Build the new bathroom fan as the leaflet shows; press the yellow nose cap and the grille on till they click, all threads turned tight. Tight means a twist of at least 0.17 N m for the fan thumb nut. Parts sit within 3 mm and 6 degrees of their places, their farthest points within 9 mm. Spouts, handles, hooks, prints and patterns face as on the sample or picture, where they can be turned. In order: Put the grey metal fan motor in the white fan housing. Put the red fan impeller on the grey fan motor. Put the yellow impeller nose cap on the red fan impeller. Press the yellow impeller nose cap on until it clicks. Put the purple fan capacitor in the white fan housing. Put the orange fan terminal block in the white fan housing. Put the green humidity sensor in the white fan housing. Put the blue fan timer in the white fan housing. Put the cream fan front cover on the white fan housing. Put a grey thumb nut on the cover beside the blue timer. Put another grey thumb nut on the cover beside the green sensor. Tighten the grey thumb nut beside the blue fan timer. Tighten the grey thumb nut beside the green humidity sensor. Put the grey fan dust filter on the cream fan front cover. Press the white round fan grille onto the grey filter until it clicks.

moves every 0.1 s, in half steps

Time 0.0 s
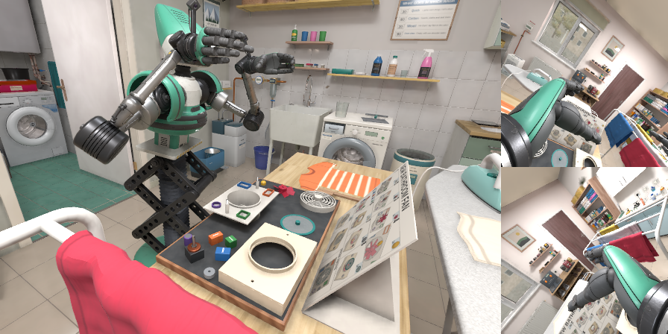C522 R495490403597511479480491403096t515488623i521606624m504606625r487607622l472604602e408549402 L521497483508516402403525496096t515512623i521394624m504394625r487393622l472396602e507566577

hold
B500497497
B499489491
B499478482
B498467473
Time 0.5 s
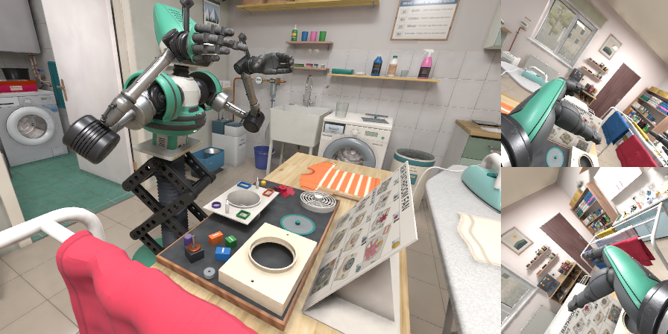C522 R489490396596511475476490403096t515488623i521606624m504606625r487607622l472604602e403549397 L518497475504515401403525500096t515512623i521394624m504394625r487393622l472396602e507566570

R494504486 L494500486 B497459466
B497454462
B497451459
B496452459
B496455461
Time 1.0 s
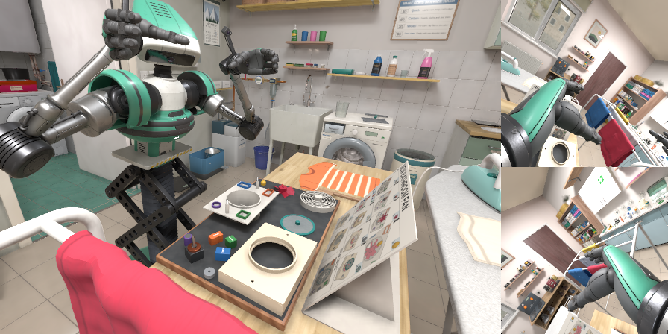C522 R459490361591511461462491408096t515488623i521606624m504606625r487607622l472604602e376549377 L499497434489516402404525514096t515512623i521394624m504394625r487393622l472396602e503566533

B497460466
B498467472
B499476480
B499487489
hold
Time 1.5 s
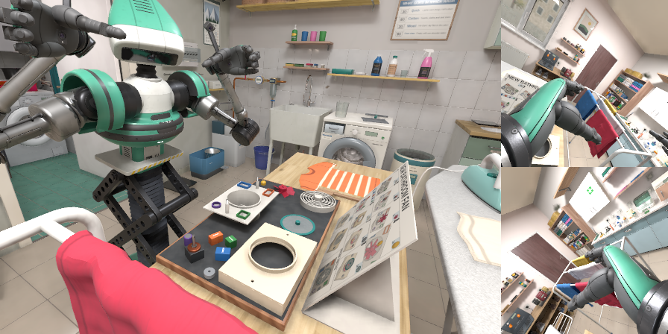C522 R440491344588511454455491411096t515488623i521606624m504606625r487607622l472604602e357549367 L487497415482516403406525522096t515512623i521394624m504394625r487393622l472396602e498566510

hold
hold
hold
hold
hold
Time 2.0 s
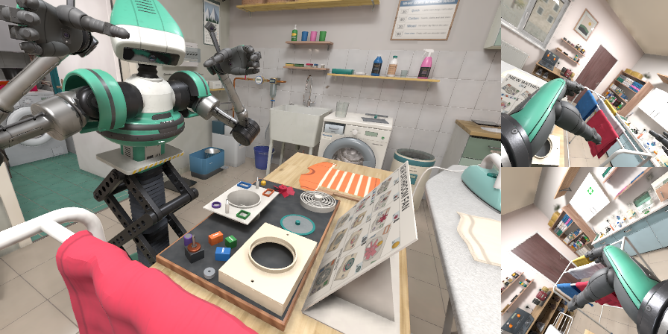C522 R441490346588511454455491411096t515488623i521606624m504606625r487607622l472604602e357549367 L487497416482516403406525522096t515512623i521394624m504394625r487393622l472396602e498566510

hold
hold
hold
hold
E509501
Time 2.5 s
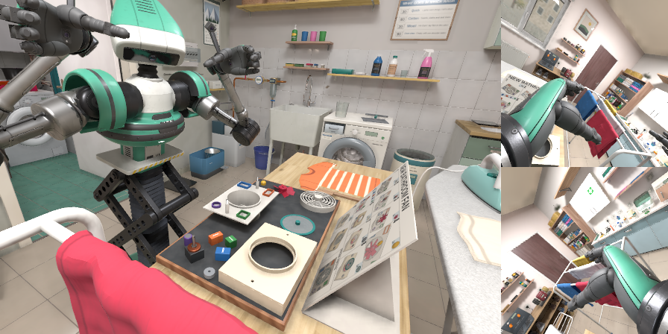C522 R441490346588511454455491411096t515488623i521606624m504606625r487607622l472604602e357549367 L487497416482516403406525522096t515512623i521394624m504394625r487393622l472396602e498566510

E532505
E564510
E590514
E599515
E586513
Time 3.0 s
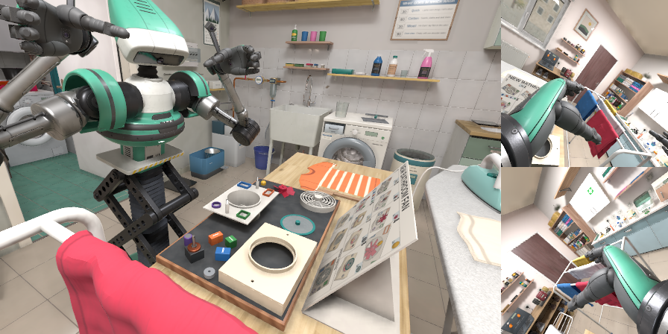C522 R441490346588511454455491411096t515488623i521606624m504606625r487607622l472604602e357549367 L487497416482516403406525522096t515512623i521394624m504394625r487393622l472396602e498566510

E556508
hold
hold
hold
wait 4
Rr500499500
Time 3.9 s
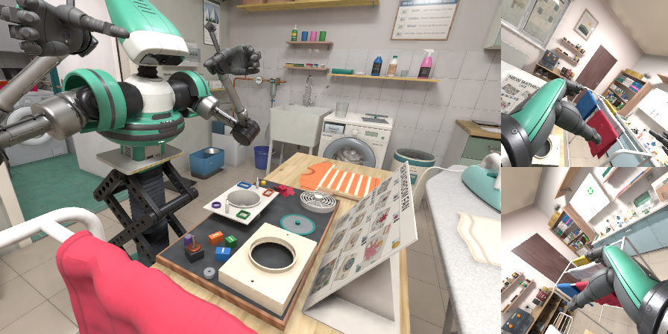C522 R441490346588511454455491411096t515488623i521606624m504606625r487607622l472604602e357549367 L487497416482516403406525522096t515512623i521394624m504394625r487393622l472396602e498566510

Ri501500500m501500500r500480501l501492504
Ri502500500m502500500r501448487l503463506
Rr502437457l507439486
Ri502500500r502456447l507445457
Rr502484459l505472452
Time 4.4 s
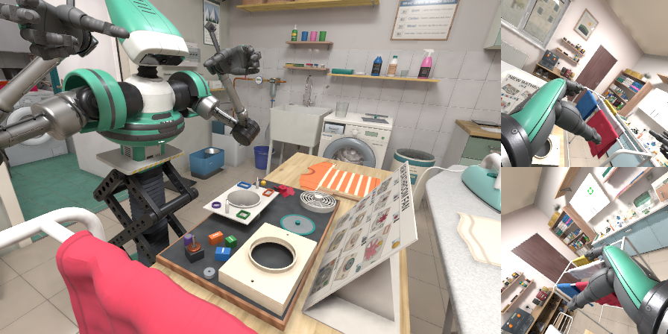C522 R441490346588511454455491411096t515488623i523605624m506606625r489540577l480539579e357549367 L487497416482516403406525522096t515512623i521394624m504394625r487393622l472396602e498566510

Rr501498486l501496471
Rr500500498l500501491
R501500502498498501500t500502501i500494501m500497500r500501497l500500497 L504504503
R502498508492488507500t500508501i500489501m500492500 L521530521507500501500
R507502512484478513500t500511501i500486501m500488500l500500499 L540560540516500500500
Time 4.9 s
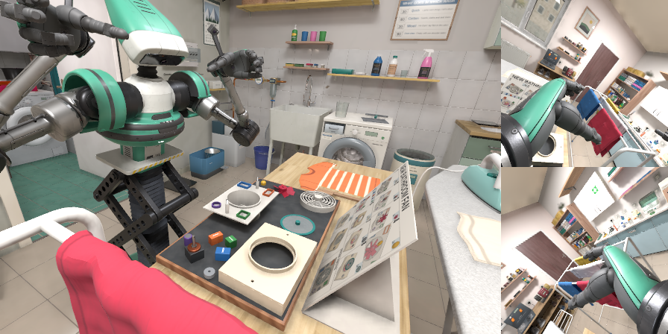C522 R442490347590513459461486409091t515493624i524597626m506601625r490541567l479539559e357551367 L490502419482519404406524523096t515512623i521394624m504394625r487393622l472396602e498568513

R524518503481474515500t500512501i500488500m500488500r500500499 L552574549521500500500
R537536484479474516500t500512500i500490500m500488500 L556576551522500502500
R544546471479474516500t500506500i500496500m500494500 L557578549522500502500e490520594
R543548470481474515500t500505500i500497500m500495500 L556578547521500500500
R538548474481472515500t500504500m500498500 L553576551521500500500
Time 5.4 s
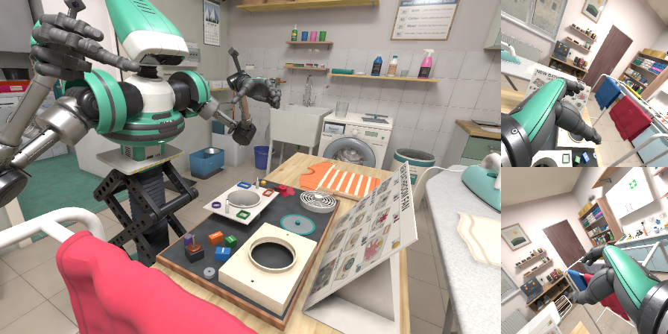C522 R452501342595522480488465407066t515505624i524586626m506588625r490540566l479539560e358568374 L505524433482538409405518527096t515512623i521394624m504394625r487393622l472396602e495574538

R534548483482472517500t500515500i499493500m500493500r500500498l500500498 L549576555519500501500
R526548502481474515500t500501500i500499500m501499500r500499500l500501500 L549578555521500500500
R521548521479474516500t500511499i500495499m500493499r500500499l500500499 L549578555522500502500
R517548532480474518500t500495500i500503500m500501500r500500501l500500501e470508521 L546578554522500502500
R517546534482474517500i500503500m500501500e468502517 L548578554522500502500
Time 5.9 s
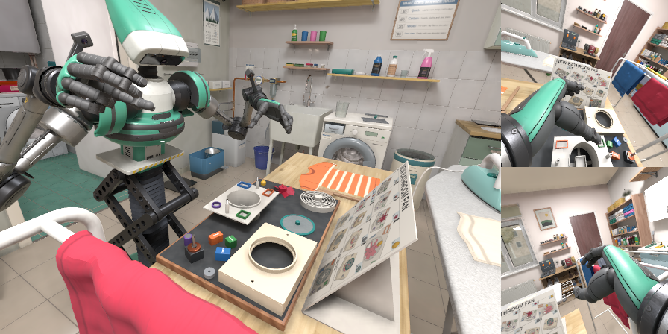C522 R459515347594535499518449416054t515514624i523582625m506583625r490540566l478539559e353573381 L518546448481554418405512530096t515512623i521394624m504394625r487393622l472396602e488575560

R517546539481472515500 L550578553521500500500
R517548539481472515500 L551578552521500500500
R516550541482472517500 L551578552522500502500
R514550542480472518500 L551578552522500502500
R513550543480474518500 L550578550521500500500
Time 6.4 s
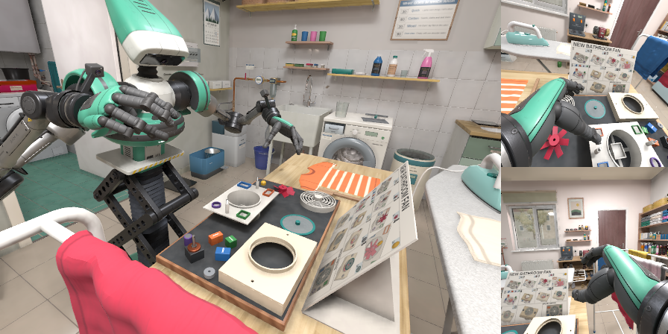C522 R463529358585550514546440435060t515509625i524585625m506585625r490540566l478539559e346573384 L532568463480569430405505532096t515512623i521394624m504394625r487393622l472396602e482570573

R511550544481474515500 L550576550519500501500
R511550544481472515500 L546568546519500501500
R509552545480472518500 L536558537516500500500
R507554542480472518500 L521534521
R508554539482472517500
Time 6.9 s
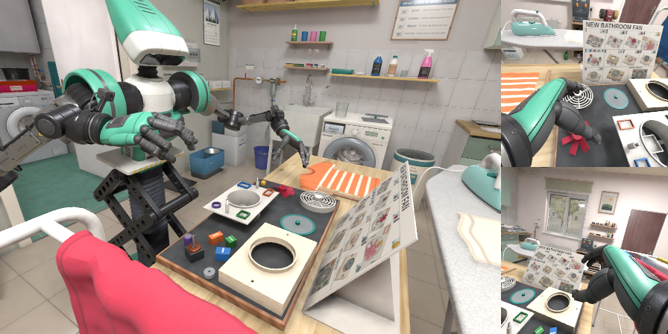C522 R465544371571566524569439461060t515509625i524585625m506585625r490540566l478539559e343570385 L542582473479576439405500533096t515512623i521394624m504394625r487393622l472396602e480568577

R508554532482474517500
R508554527479474516500
R508556523479472516500
R509556520480472518500e505472477
R510556515482474517500
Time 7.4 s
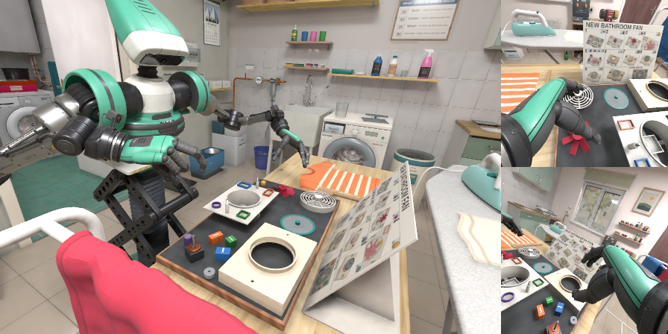C522 R467560378553580527584447492060t515509625i524585625m506585625r490540566l478539559e344565381 L541582472479577439405500533096t515512623i521394624m504394625r487393622l472396602e480568577

R510556510482474517500
R508556507479474516500
R508556507479474516500
R508558507481474515500
R507558505482474517500
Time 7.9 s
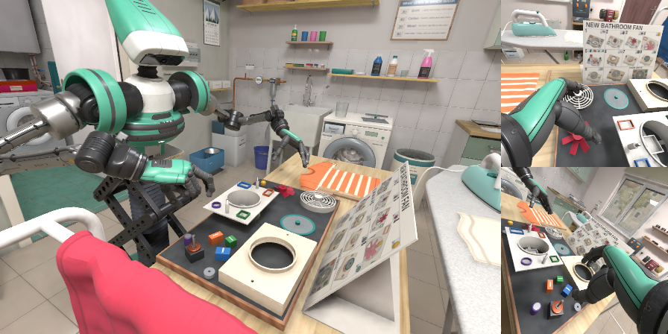C522 R468577380534591522590462522060t515509625i524585625m506585625r490540566l478539559e349556373 L541582472479577439405501532096t515512623i521394624m504394625r487393622l472396602e480568577

R506558503482474517500
R503558501479474516500
R503558501479474516500
R503560501481474515500
R502560504483476514500
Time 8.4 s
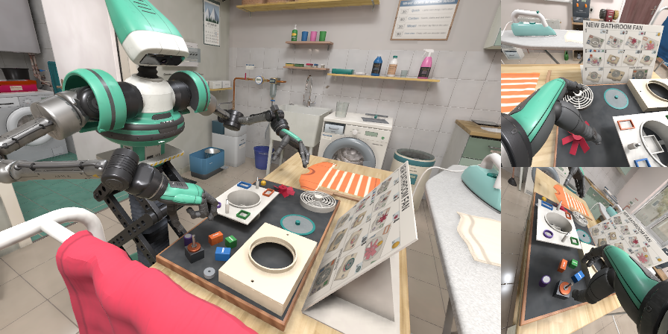C522 R469593380515598511585481549060t515509625i524585625m506585625r490540566l478539559e358553368 L541582472479577439405501532096t515512623i521394624m504394625r487393622l472396602e480568577

R502554504484480513500
R502532503490488508500
hold
hold
hold
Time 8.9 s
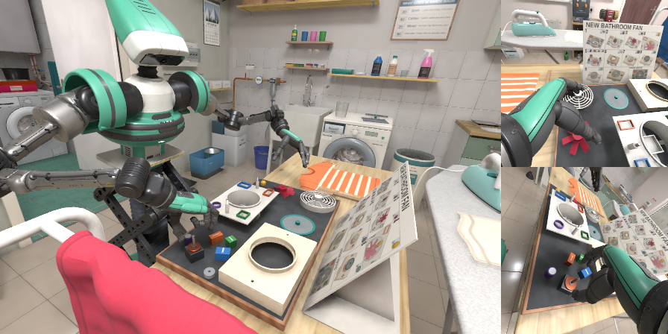C522 R469599380510599506582489557060t515509625i524585625m506585625r490540566l478539559e363559368 L541582472479577439405501533096t515512623i521394624m504394625r487393622l472396602e480568577

R500500500
R500504500
R495520496503494501500
R492538493503490501500
R493548495
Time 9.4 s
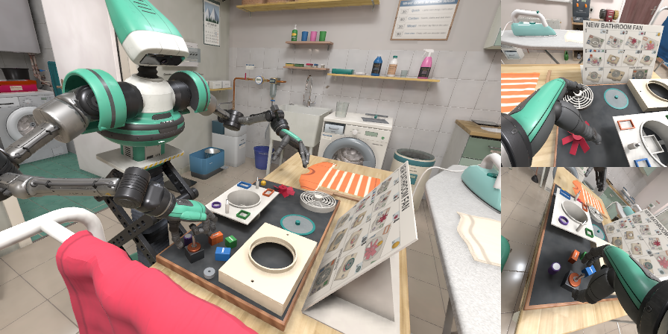C522 R468605379509599508579488560061t515509625i524585625m506585625r490540566l478539559e364561369 L541582472479577439405500532096t515512623i521394624m504394625r487393622l472396602e480568577

R497546499500498500500
R500528500
hold
hold
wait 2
R500508500499498498500t500502500i500497500m500497500
